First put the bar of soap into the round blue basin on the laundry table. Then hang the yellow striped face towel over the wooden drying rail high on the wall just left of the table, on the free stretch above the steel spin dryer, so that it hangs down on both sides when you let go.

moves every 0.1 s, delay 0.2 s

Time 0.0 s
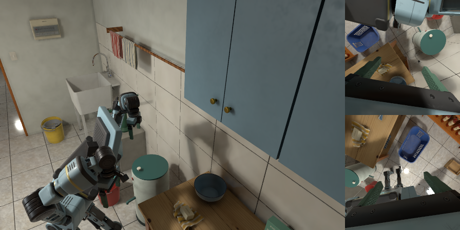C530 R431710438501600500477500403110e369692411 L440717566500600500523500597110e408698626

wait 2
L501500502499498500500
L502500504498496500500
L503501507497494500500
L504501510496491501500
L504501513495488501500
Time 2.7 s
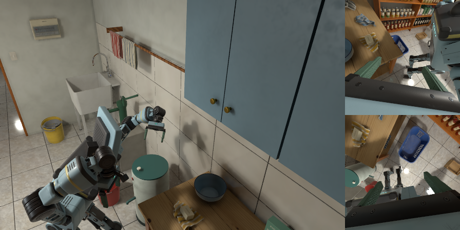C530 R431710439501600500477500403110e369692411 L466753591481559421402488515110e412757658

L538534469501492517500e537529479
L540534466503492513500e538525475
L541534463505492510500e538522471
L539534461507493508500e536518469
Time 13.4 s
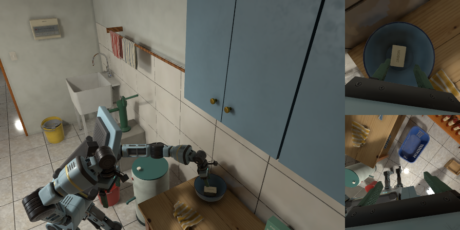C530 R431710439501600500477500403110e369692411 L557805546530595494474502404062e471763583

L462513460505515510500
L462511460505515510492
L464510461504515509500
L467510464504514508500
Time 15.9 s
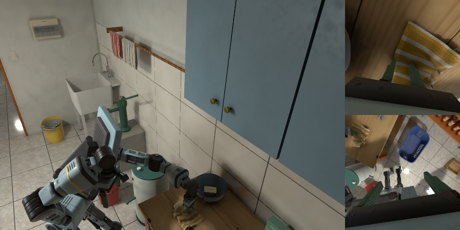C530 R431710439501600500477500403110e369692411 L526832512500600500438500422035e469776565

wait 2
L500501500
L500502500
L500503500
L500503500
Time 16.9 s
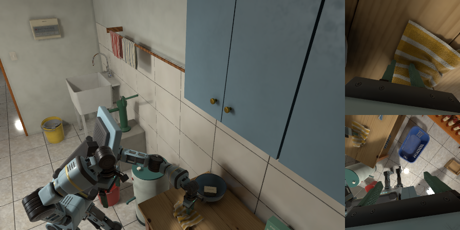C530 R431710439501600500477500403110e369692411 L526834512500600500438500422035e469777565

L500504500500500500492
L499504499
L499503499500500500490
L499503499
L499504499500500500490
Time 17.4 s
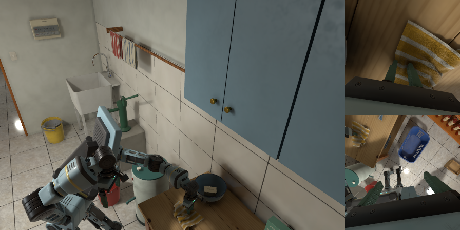C530 R431710439501600500477500403110e369692411 L525834512500600500438500422022e469777565

hold
L499504499501500500494
L499504499501500501494
L499503499
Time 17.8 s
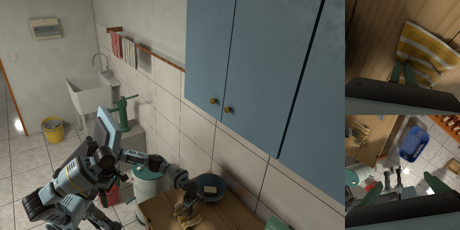C530 R431710439501600500477500403110e369692411 L525834511501600500438500422006e469777565

hold
L498504499
hold
L499504499
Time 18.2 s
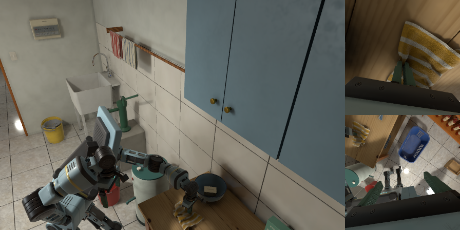C530 R431710439501600500477500403110e369692411 L525834511500600500438500422006e469777565

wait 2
L499496500500501499497
L497487501501502498500
L497471503502504496500
L495456505504506494500
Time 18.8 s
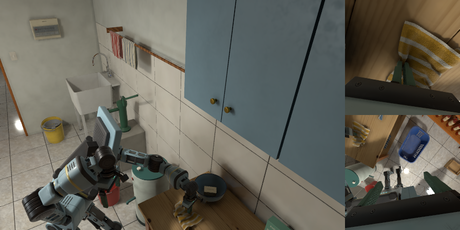C530 R431710439501600500477500403110e369692411 L525833511501600500437501422005e469777565

L494449508505508493500
L494449513505509492504
L495451520506510491500
L494453527507511490500
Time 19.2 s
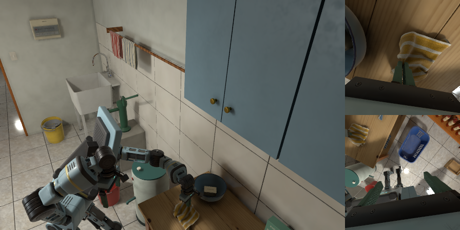C530 R431710438501600500477500403110e369692411 L522813514511599506430512429005e471767575

L494457533508512489500
L494462538508512489500e495474540
L495467541508512489500e491474544
L495469542508512489500
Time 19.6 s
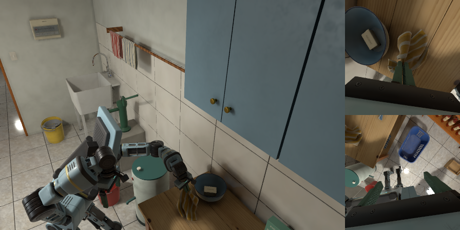C530 R431710438501600500477500403110e369692411 L520795524527596512424528442005e471759586

L495469541508512489500
L495470541508512489500
L495470540507512489500
L495472537506511490500
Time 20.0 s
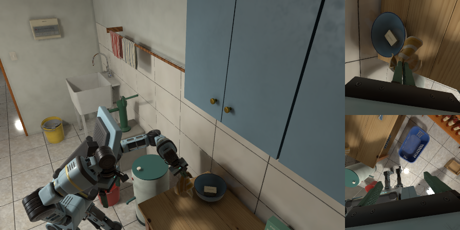C530 R431710439501600500477500403110e369692411 L518781542545588516421548461005e466750605

L496479527505508492500
L498487516504505495500
L500495507
hold
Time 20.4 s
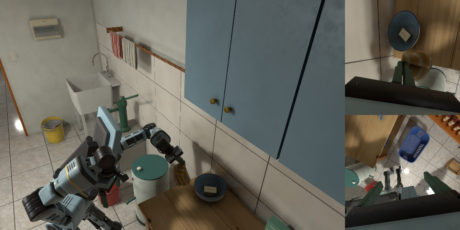C530 R431710439501600500477500403110e369692411 L516769559561577515425563479005e458747621

L500500500
hold
hold
L500500500
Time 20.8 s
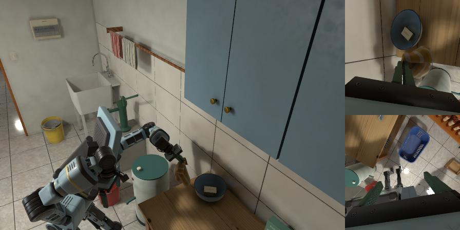C530 R431710439501600500477500403110e369692411 L516768560562577515426564481005e457747622

hold
hold
hold
R500497500 L500497500500500499500
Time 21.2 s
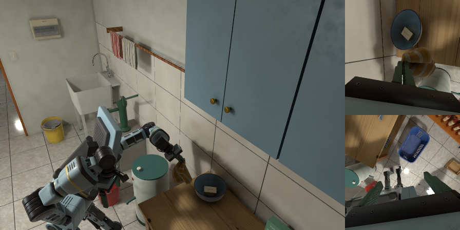C530 R431710439501600500477500403110e369692411 L516768560562577515426564481005e457747622

R499491500e500493499 L500491500e501497499
R498485501e499486498 L499483500e501493498
R498479500500500499500e499481499 L499477500e500488498
R499475500e500480501 L500474500e500485497
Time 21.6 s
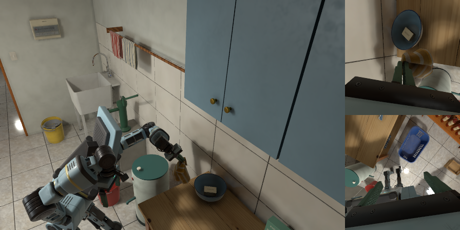C530 R431707439501600500477500403110e369689411 L516765560563576515426565481005e457746621

R499473500e501478503 L500472500500500499500e499482497
R499476500e499479502 L500476500e498481498
R499479500500500499500e499480500 L500478500e497481499
R499479500e499480500 L499478500e497481499
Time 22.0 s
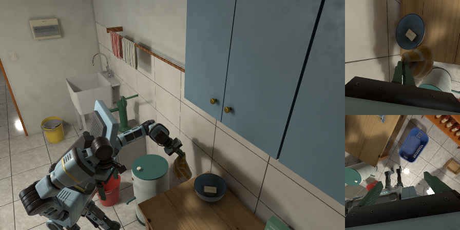C530 R430696439502600500477500403110e369680412 L515753560563576515427565480005e457738620

R499480500e498479500 L499479500e496480499
R499480501e498479500 L500479500500500499500e495479500
R499479501e499479500 L500479500e494479499
R499478500499500499500e499479500 L499477500e493478499
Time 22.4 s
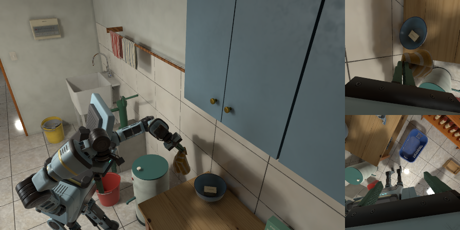C530 R430688439502600500477500403110e368673412 L515745560563576515427565480005e456731620

R499479500e499480500 L499478500e492477499
R499480500500500500500e500481500 L499480500e492478499
R499481500e499482500 L500482500e491480498
R490473502499500497500e488479502 L501483500e490479497
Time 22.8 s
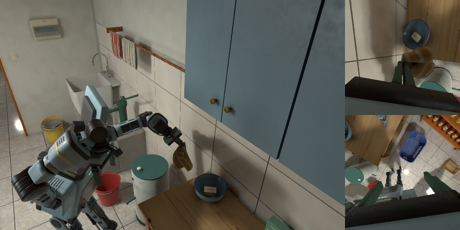C530 R429677439503600499477500403110e368662412 L515733560564575515427566480005e452719619

R480467505499500494500e475476504 L502487500e489481497
R478471506499500494500e473478504 L501495500500501501500e489485496
R487485503e484488502 L501503500501501502500e494495496
R498497500500500499500 L503507499
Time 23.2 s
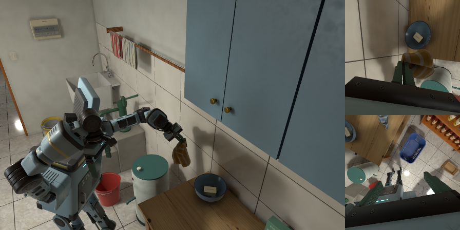C530 R425666440508600498477500403110e362655413 L515727560564575515427566480005e449712618

L503507499
hold
hold
hold
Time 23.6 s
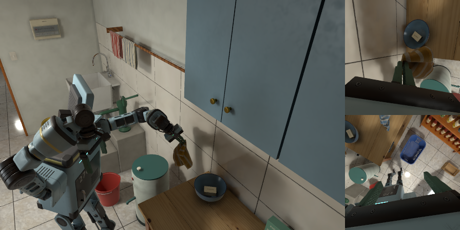C530 R423664440510599498477500403110e359652413 L516730559562577516425564481005e447712616

L496493505500499499490
L495488510501499497500
L489477519502499495500
L483468528503498493500
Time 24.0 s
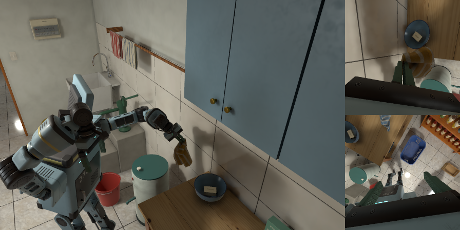C530 R421663441510599498477500403110e358652414 L515727561563576516427565481004e446711618

L479462533503497492500
L479462534504496492500
L480462533504496492500
L480461533504497491500
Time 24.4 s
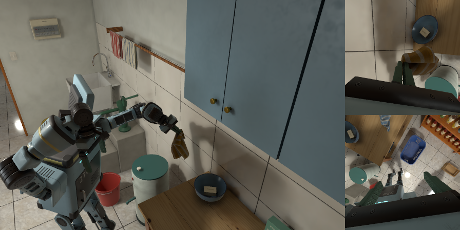C530 R421663441511599498477500403110e358652414 L509715571569569520433572481004e442707626

L480461534504497491500
L479461535504497491500e478487521
L479461534504496491500e476485521
L479461534503496492500
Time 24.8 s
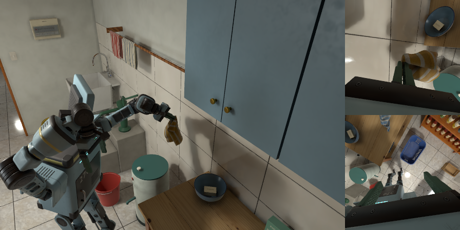C530 R421663441510599498477500403110e358652414 L499697588577557528445582483004e431702637

L479462534503497492500
L479462534504497491500
L479461534504497491500
L479461534504497491500
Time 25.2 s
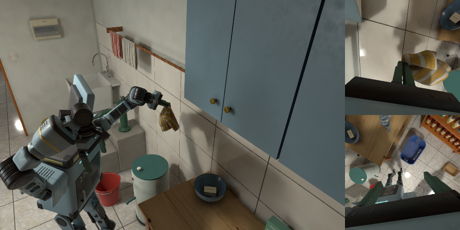C530 R421663441511599498477500403110e358652414 L491682601581547534455588485004e424699643

L479461533504497491500
L479461534504496491500
L479462534504496491500
L479461534503497491500
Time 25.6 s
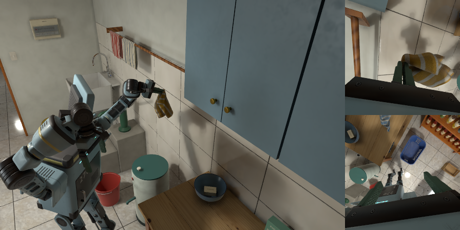C530 R421663441511599498477500403110e358652414 L481665616585534540468594488004e417698649

L479461534503497491500
L478461533504497491500e487496507
L478462533504497491500
L478462534504496491500
